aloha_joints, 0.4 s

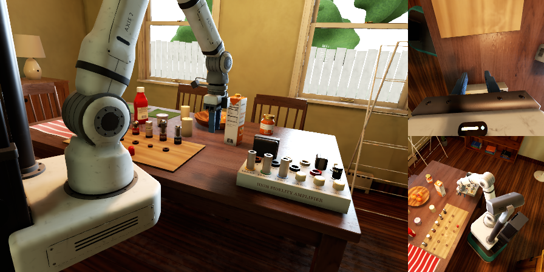R joints -5 15 124 0 40 71, 472 39 154, 1 0 -100, 91 41 1, 40. Torso joints 437. Base. Camera -117 -536 400, 65 69 -32, 74 -67 6
[-0.096, 0.266, 2.164, -0.001, 0.705, 1.248, 0.36, 0.437, 0.000, 0.000, 0.000]

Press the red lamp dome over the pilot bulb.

[-0.331, 0.182, 2.298, 0.007, 0.657, 1.476, 0.36, 0.437, 0.000, 0.000, 0.000]
